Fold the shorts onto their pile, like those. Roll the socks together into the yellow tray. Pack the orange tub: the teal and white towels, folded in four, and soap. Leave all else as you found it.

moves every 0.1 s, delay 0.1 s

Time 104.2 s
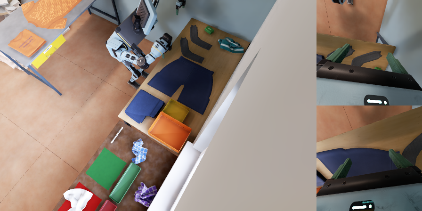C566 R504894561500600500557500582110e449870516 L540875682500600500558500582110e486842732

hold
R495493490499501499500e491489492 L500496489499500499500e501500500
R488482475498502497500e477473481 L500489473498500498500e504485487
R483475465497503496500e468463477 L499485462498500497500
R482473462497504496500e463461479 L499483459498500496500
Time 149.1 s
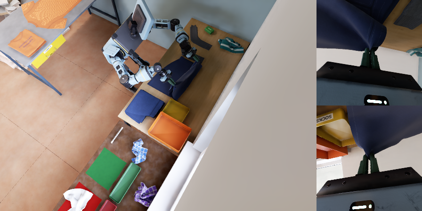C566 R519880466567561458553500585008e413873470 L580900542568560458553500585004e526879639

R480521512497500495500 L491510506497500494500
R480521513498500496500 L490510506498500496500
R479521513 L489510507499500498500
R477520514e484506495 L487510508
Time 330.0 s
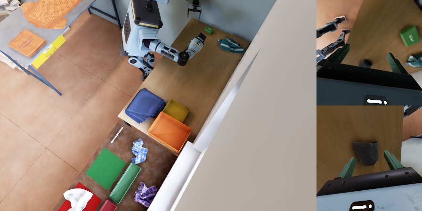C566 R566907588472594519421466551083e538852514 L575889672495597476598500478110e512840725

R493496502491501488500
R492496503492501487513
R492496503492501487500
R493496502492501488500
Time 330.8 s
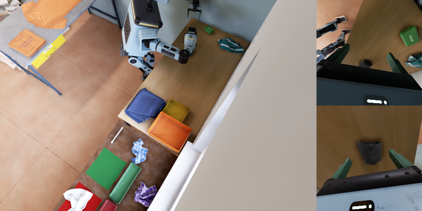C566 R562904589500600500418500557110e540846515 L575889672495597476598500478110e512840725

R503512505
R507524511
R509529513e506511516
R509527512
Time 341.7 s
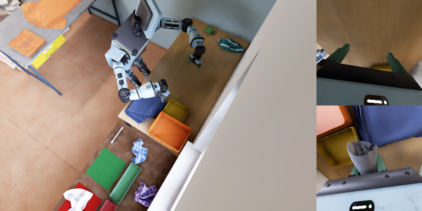C566 R494892441500600500419500559032e420839419 L562889516480597486558500418110e550840597

R525509483499498499500
R529511481499498499500
R529510480499498499500
R529509480499498499500
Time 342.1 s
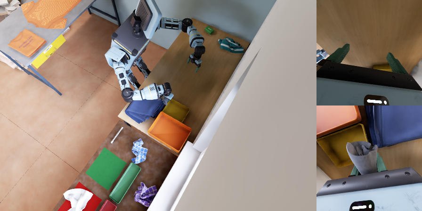C566 R504895434501600500418501557032e426841421 L562889515480597486558500418110e550840597

R529510480499497499500
R529510480498497498500e524501511
R529510480498498498500
R529509480499498498500
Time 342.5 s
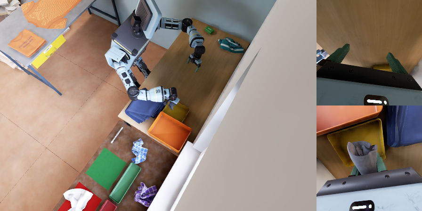C566 R517899425503600498416503554032e436843425 L561889515480597486558500418110e550840597

R527512482499498499500
R517517489
R506523496
R501526499
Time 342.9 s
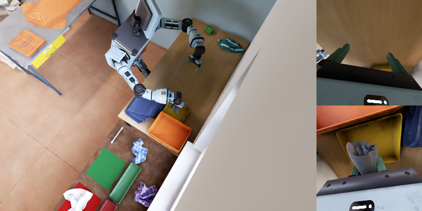C566 R526906419503600498415504552032e447845432 L561889515480597486558500418110e550840597

R500526500
R500526500
R500525500
R498519502e498506500
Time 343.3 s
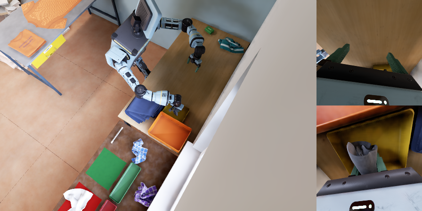C566 R526918419504600498415504552032e448851433 L561889515480597486558500418110e550840597

R495512503
R493508503
R493509504
R494510503
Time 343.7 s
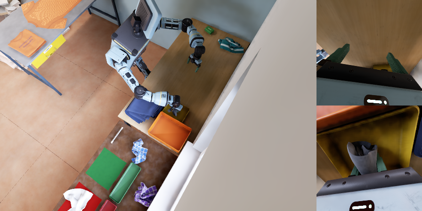C566 R524923421504600498415505552032e447854432 L561889515480597486558500418110e550840597

R495509504
R494509504
R494509503
R496505502
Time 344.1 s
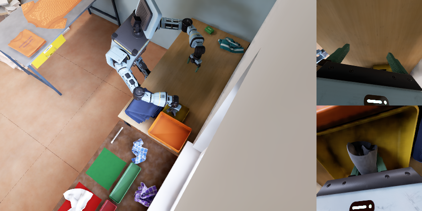C566 R521928422504600498415505552032e444856431 L561889515480597486558500418110e550840597

R499501501
hold
hold
R501501501500499500511
R502501501500499500521
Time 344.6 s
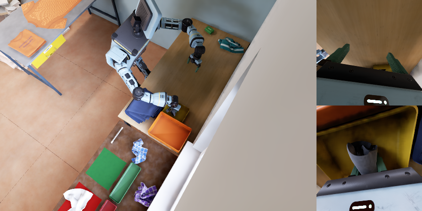C566 R521928422504600498415505552032e443856431 L561889515480597486558500418110e550840597

hold
hold
R500500499
hold
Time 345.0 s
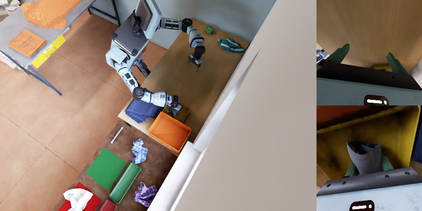C566 R521929423504600498414505551053e444857431 L561889515480597486558500418110e550840597

hold
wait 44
R500500500500500500510
hold
hold
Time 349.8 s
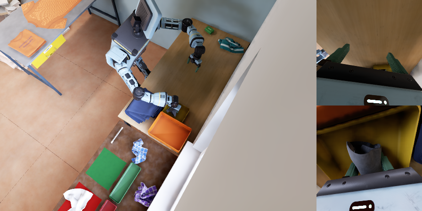C566 R521929423504600498414505551059e444857431 L561889515480597486558500418110e550840597

hold
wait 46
R500500500500500500510
hold
R501500500
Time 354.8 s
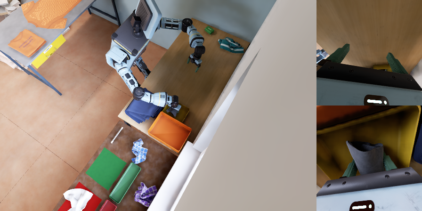C566 R521929423504600498414505551067e444857431 L561889515480597486558500418110e550840597

hold
R500500500500500500510
hold
R500500499500500500510
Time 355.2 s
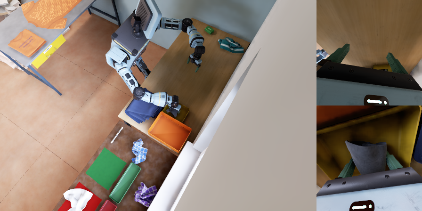C566 R522929423504600498414505551083e444857431 L561889515480597486558500418110e550840597

hold
R500498500500500500503
R500489501
R500478500
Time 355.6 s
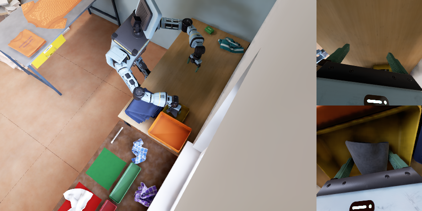C566 R522928422504600498414505551097e444856431 L561889515480597486558500418110e550840597

R501474500
R500474501500500500505
R500474500e498485496
R500474500500500500503
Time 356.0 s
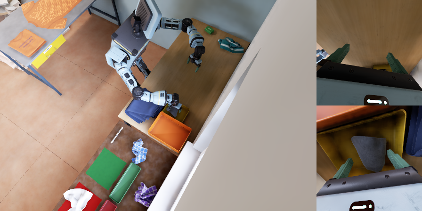C566 R522918423504600497414505551102e443852429 L561889515480597486558500418110e550840597

R500474500
R499475501500501500500
R494479503501507500500
R488483505502513499500
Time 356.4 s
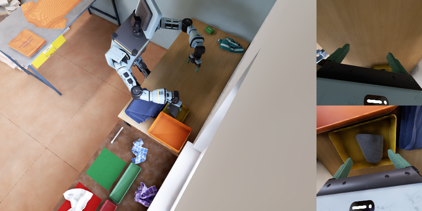C566 R521906423504600497415505552105e442846428 L561889515480597486558500418110e550840597

R485486505503516499500
R485487505503517499503
R486486506502516499500
R486486506502516499500e485492493
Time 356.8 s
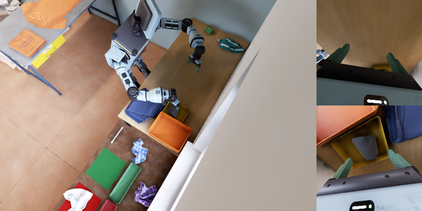C566 R516900425506600499429505570107e435844424 L561889515480597486558500418110e550840597

R486486506503516499500e484491493
R486487506503516500500
R485487505503516500500
R486485506502516499500
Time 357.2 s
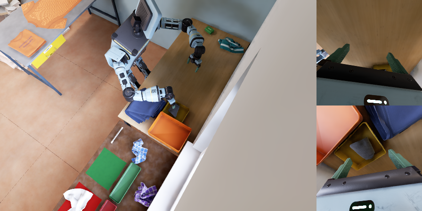C566 R509894427507600501449503586108e428841421 L561889515480597486558500418110e550840597

R485486506502516499500
R487487505503515499500
R492492503502509500500
hold
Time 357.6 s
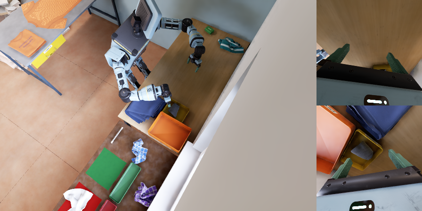C566 R503887430510599502471501596108e421839419 L561889515480597486558500418110e550840597

R500500500500500500500
hold
R500500500 L500500501500499500496
R500498503500502500500 L501499505500493500500
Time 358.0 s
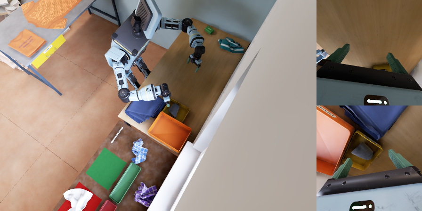C566 R502887430510599502473500596108e420839419 L561889515480597486558500418110e550840597

R499496506500503500495 L503498509500486500497
R499494508500503499500 L504497512500483500500
R498494508500504499497 L504497512500483500496
R498495507500504500500 L504498511500483500500
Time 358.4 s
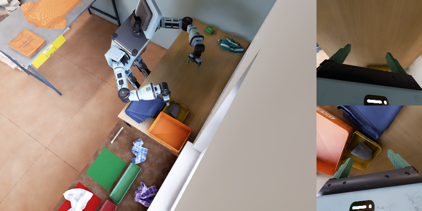C566 R502885432510599502477500597103e420838419 L562888519483597482571500430103e550840603

R498495506500503500496 L504498511500483500496
R499495507500503500500 L504498511500483500500e499495517
R499495507501503500496 L504497512500483500497
R499495507501503499500 L504497512500483500500
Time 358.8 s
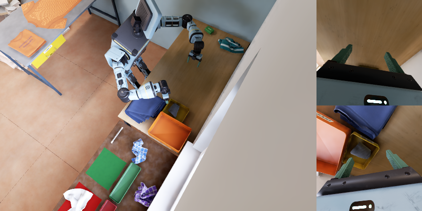C566 R501883435511599501482501598095e420837419 L564887524488597479587500451095e550839610

R498495507500504499497 L504499512500483500496
R498494507500504500500 L504498511500483500500
R498495507500503500496 L504497512500483500496
R499495508500503500500 L503497512500483500500
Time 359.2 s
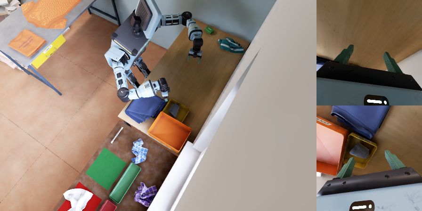C566 R501880439512599501488500599088e420836419 L566886529494597476597500476088e549838617

R499494507500504500496 L504498512500483500497
R499494507500504499500 L504498512500483500500
R498495507500503499497 L503498512500483500496e498495511
R498495507500503500500 L504498512500483500500e497494513
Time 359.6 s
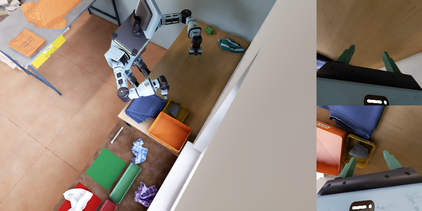C566 R500878442513599500493500600080e420835419 L568885534501597475600500502081e549837623

R498495507500503500496 L504497512500483500496
R499494507500503499500 L504497513500483501500
R499495507500504500496 L503499513500484501497
R499495507500504500500 L504498512500483500500
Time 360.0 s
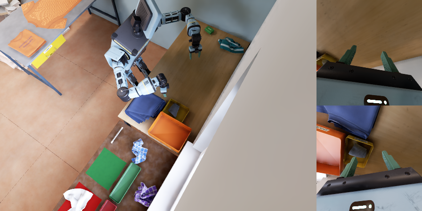C566 R499876445513599500498501600073e420835419 L569884540507597476596500528073e547836628

R498495508501503500497 L504497512500483500496
R498495508501503499500 L504497513500483500500
R499495507500504499496 L503498513500483500496
R499495507500504500500 L503498513501483500500
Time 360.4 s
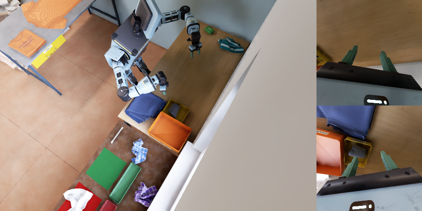C566 R499873448514599500504500600066e420834419 L571883545513597479585500552066e546835632

R498495507500503500496e501493501 L504498513501483500497
R498495507500503500500 L504498512500483500500
R498494507500503499497 L503497513500483500496
R499495507500503499500 L503498513500484500500
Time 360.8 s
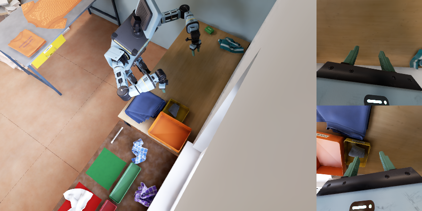C566 R498871451514599498509500600058e421831420 L573882551518597483568500573059e545835635

R499495506500504500500 L503498512500485500500e498497505
R499497504 L502499507500490500500e499496502
hold
hold
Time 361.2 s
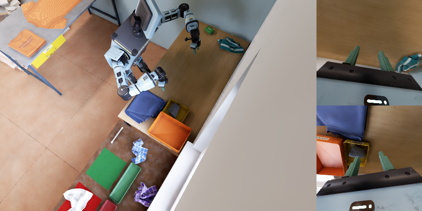C566 R497869454515599498514500599055e422830420 L574881556521597487551500586055e544834638

hold
hold
B501503500
B502506500
B503510500
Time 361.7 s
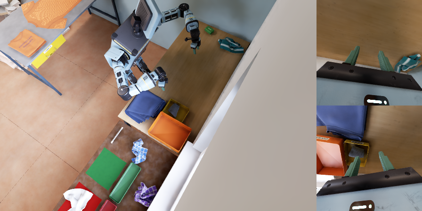C566 R497869454515599498514500599055e422830420 L574881556521597487551500586055e544834638

B504515501
B505519501
B505522500
B506525500
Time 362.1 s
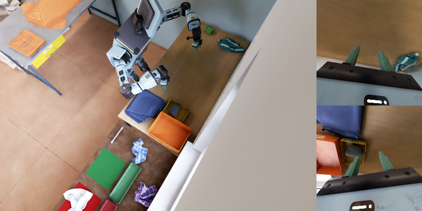C566 R502869458515599498514500599055e427830424 L579881560521597488551500586055e549834642

B508529500
B509531501
B509533501
B509535500
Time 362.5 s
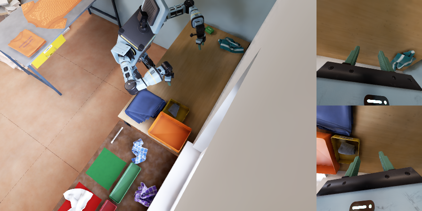C566 R512869467515599498514500599055e436830433 L588881569521597487551500586055e558834651

B509536500
B510537501
B510537501
B510537500
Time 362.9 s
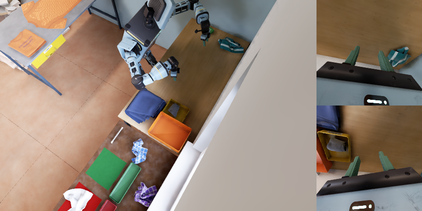C566 R524869479515599498513500599055e449830445 L600881581521597487551500586055e570834663

B509536500
B509535501
B509533501
L500500500 B509531500
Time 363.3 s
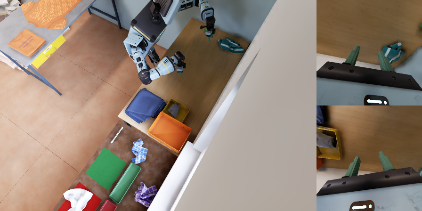C566 R536869491515599498513500599055e461830456 L613881593521597487551500586055e582834675

B508529500
B507526500
B506522500
B505518500
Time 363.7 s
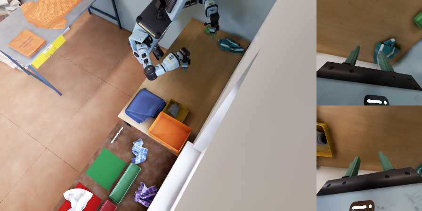C566 R547869500515599498513500599055e471830465 L623881602521597487551500586055e592834684

B503515501
B502511501
B502507500
hold
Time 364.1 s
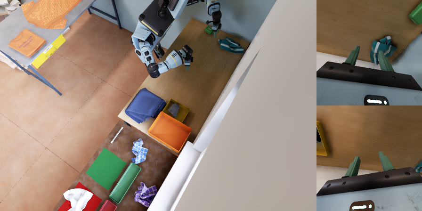C566 R552869505515599498513500599055e476830470 L628881608521597487550500586055e597834689

hold
hold
hold
hold
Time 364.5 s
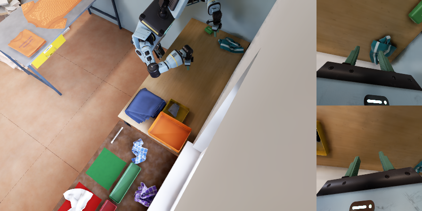C566 R552869505515599498513500599055e477830471 L628881607521597488551500586055e597834689

hold
hold
R500500500
hold
hold
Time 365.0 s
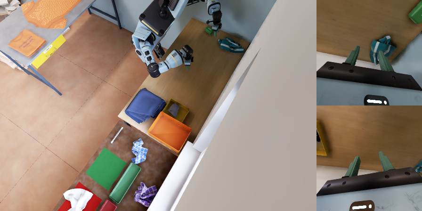C566 R552869505515599498513500599055e477830471 L628881608521597487550500586055e597834689

L510517499501502501495
L521533498502503502491
L525540498502503503500
L524538497501503502495
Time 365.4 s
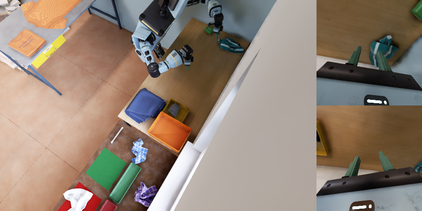C566 R552869505515599498513500599055e477830471 L634891607519598489553500585046e598837687

L523538497501504502500
L523537498502504502495e505512482
L524538498502504502500e505512479
L523535497501503502500e504514479
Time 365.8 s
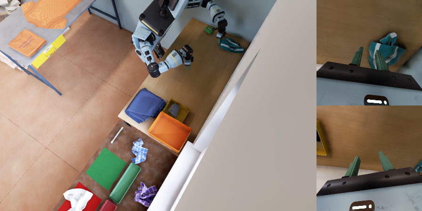C566 R552869505515599498513500599055e477830471 L644908606514599490558500582036e601843680

L514522499
L504507500500501500500
hold
hold
